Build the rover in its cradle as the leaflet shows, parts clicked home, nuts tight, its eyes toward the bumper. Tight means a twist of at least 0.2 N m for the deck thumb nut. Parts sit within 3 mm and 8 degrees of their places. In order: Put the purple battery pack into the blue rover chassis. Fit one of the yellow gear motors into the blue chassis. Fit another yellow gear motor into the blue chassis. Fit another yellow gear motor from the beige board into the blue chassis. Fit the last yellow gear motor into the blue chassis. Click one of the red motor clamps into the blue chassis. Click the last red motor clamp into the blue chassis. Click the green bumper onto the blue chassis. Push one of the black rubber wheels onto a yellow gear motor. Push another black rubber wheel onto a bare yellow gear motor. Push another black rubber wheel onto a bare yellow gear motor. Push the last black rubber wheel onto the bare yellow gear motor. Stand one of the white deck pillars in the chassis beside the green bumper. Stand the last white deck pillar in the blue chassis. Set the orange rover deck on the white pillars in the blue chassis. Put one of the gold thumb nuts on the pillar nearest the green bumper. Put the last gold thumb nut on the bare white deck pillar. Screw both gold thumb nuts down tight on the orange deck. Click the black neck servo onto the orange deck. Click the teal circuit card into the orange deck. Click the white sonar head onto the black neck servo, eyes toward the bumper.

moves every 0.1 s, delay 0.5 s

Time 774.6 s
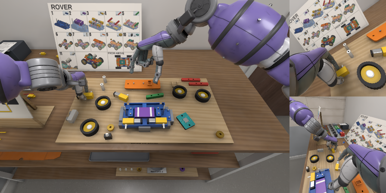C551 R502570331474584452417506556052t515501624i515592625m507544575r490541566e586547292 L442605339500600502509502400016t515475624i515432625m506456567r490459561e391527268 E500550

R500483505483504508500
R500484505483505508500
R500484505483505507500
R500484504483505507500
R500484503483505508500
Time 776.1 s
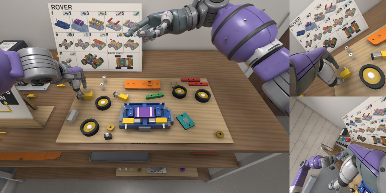C550 R501541337437500423426530560052t515501624i515592625m507544575r490541566e581551293 L442600339500600500507500400017t515475624i515430625m507457574r490460566e391525267 E500550

hold
hold
L500507500500499500500
L500515500500498499500t500498500i500502500
L501518500t500496500i500504500
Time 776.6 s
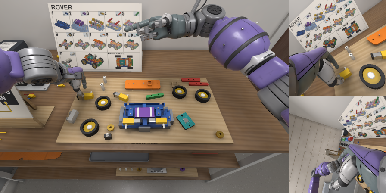C551 R500540340433481428427535558052t515501624i515592625m507544575r490541566e580555292 L442600339500600500507500400017t515475624i515430625m507457574r490460566e391526267 E500550

L501514501500499500500
L500509500t500496500i500504500
Lt499497500i500504500
Lt499497500i500504500
Lt499497500i500504500
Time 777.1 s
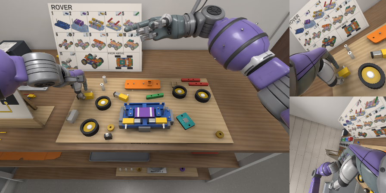C551 R500540340433480428427536558052t515501624i515592625m507544575r490541566e580555292 L442605339500600500509500400015t516474624i515432625m507457574r490460566e391528268 E500550

Lt500496500i500505500
Lt501497499i501504499
R497500501 L500498500500501500500t502486496i503514495m500500498r500500498
R485502503 L502490499500503502500t502476491i504523490m500500497r500500497
R473504504 L503481499500507503500t503473489i504525489
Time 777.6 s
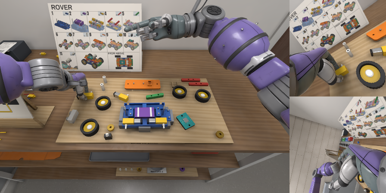C550 R500540340433480428427535558052t515501624i515592625m507544575r490541566e580555292 L442607339500600500510500400008t515469624i515437625m507457574r490460566e392529268 E500550

R470506500 L505480499500512505500t503472489i505525489m500500497r500500497e500486499
R474506497 L508482498499516507500m500500497r500500497
R485504497 L510484497499518509500m500500497
L509485497499518509500m500500497r500500497
L508486497498518508500
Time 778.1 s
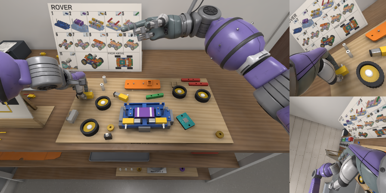C551 R494541341433480428427535558052t515501624i515592625m507544575r490541566e575555294 L442603339498600500505500400005t515467624i516440625m507456572r490460563e391527268 E500550

L508486497498518508500i505526489m500500497r500499497
L508486498499518508500
L509486497500518509500m500500497r500499498e504486502
L508485497502518509500
L507485496503518508500e499495497
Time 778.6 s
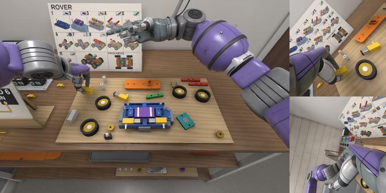C551 R487542340433480428427535558052t515501624i515592625m507544575r490541566e572556294 L446595338484599501475497403004t515467624i515440625m507456568r490460559e392521268 E500550

L506485496504518508500m500499498r500499499e496502495
L506486496505517509500
L506485496506517509500
L506485497506517508500
L506485496506517508500
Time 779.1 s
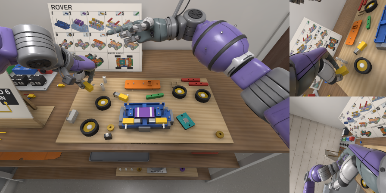C551 R487542340433480428427535558052t515501624i515592625m507544575r490541566e572556294 L450587336470595511446492416004t515467624i516439625m507456564r490459557e393516268 E500550

L505486496506517508500
L505486496505517508500e496501494
L505486497505517508500
L504486497506517508500
L504485496506517508500
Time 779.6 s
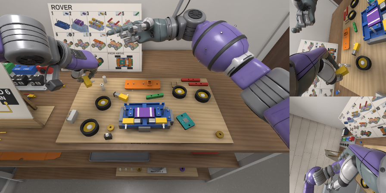C551 R487542340433480428427535558052t515501624i515592625m507544575r490541566e572556294 L452579335462587531424490436005t515467624i516439625m507455563r490458556e392515266 E500550

L505486496506517508500
L505486497506517509500
L505486497506517509500e495504494
L504486497506516508500e495503493
L502492498503510504500e497501495
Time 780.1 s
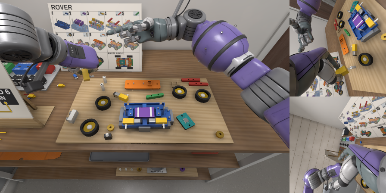C551 R487542340433480428427535558052t515501624i515592625m507544575r490541566e572556294 L455571334463577551410482461005t515467624i516439625m507455563r490458556e390514262 E500550

L500497499501503501500
hold
L500500500
L501499500500501501500
L502494499503507504500
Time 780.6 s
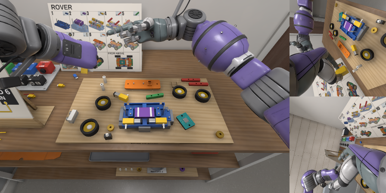C550 R487542340433480428427535558052t515501624i515592625m507544575r490541566e572556294 L457564333469567568405473484005t515467624i516439625m507455563r490458556e388514259 E500550

L503489498505513507500
L503486496506517508500e497503494
L504485497506518508500e496504494
R500501500 L503486497506517508500
L503486498506517508500
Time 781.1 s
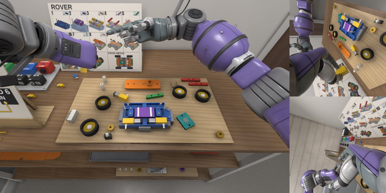C551 R487542340433480428427535558052t515501624i515592625m507544575r490541566e572556294 L458563333471565570405470488005t515467624i516439625m507455563r490458556e388514258 E500550

L504485497506517508500
L504485498506517508500e498503497
L503486498506517509500
L503486498506518509500
L503485498506517508500
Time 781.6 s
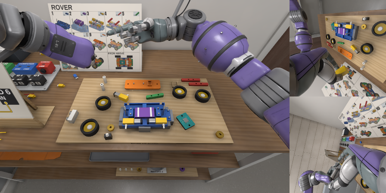C551 R487543340433480428427536558052t515501624i515592625m507544575r490541566e572556294 L460555332486553584411457512005t515467624i516439625m507455563r490458556e386515255 E500550

L503486498506517508500
L503485498506517509500
L503485498506517509500
L503485499506517508500
L503486499506517508500
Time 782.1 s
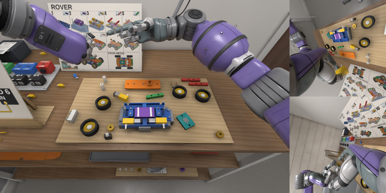C551 R487542340433480428427535558052t515501624i515592625m507544575r490541566e572556294 L462548331504544590424443531005t515467624i516439625m507455563r490458556e385515254 E500550

L504486499507517508500
L505488499507517508500
L505493498507517507500
L506497498508517507500e500498500
L508502497510516505500
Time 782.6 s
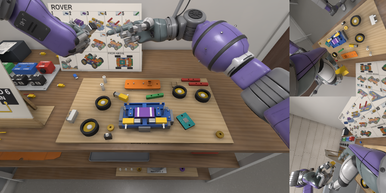C551 R487542340433480428427535558052t515501624i515592625m507544575r490541566e572556294 L465539330528536589448428545005t515467624i516439625m507455563r490458556e385514253 E500550

L509506497510516504500
L510509497510517504500
L511509498510516504500
L513509505507511503500
L515507511504505501500
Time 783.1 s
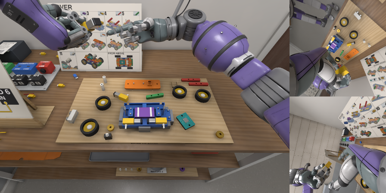C551 R487542340433480428427535558052t515501624i515592625m507544575r490541566e572556294 L469536329550528582472416546005t515467624i516439625m507455563r490458556e386513254 E500550

L510504509
L504502503
L500500500500500500500
hold
hold
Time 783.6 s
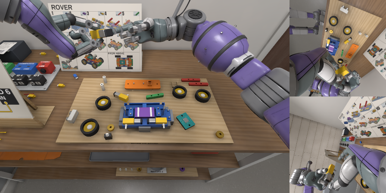C550 R487542340433480428427535558052t515501624i515592625m507544575r490541566e572556294 L476540330566520572486409538005t515467624i516439625m507455563r490458556e387515258 E500550

R504496497505498498500
R507492494511496496500
R509493493515496494500
R508500494517496492500
R507506495517495492500
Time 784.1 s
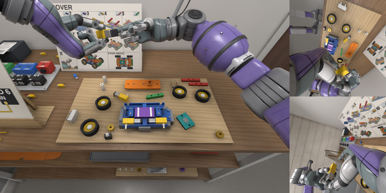C550 R487542340433480428427535558052t515501624i515592625m507544575r490541566e572556294 L477540331567520572486409538005t515467624i516439625m507455563r490458556e388515259 E500550

R505510495517494492500 L500499501
R504514496517495492500 L499495506496496499500
R504515496518495492500 L499491511492491498500
R504516496517495492500 L499491515489488497500e509487510
R504516496517495493500 L499495515487486496500
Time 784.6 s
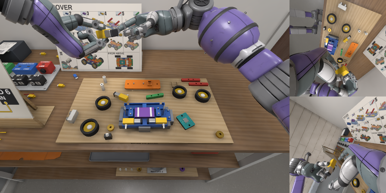C550 R491542337438507422426528561052t515501624i515592625m507544575r490541566e574550296 L477540331567520572486409538005t515467624i516439625m507455563r490458556e387515259 E500550

R503516496517495492500 L499502514487485496500
R503516495518495492500 L499510511487486497500
R503516495517495492500 L499516509487486497500
R503516495517495492500e509495497 L500520508487485496500
R503516495517495492500e510495497 L501522507487485496500
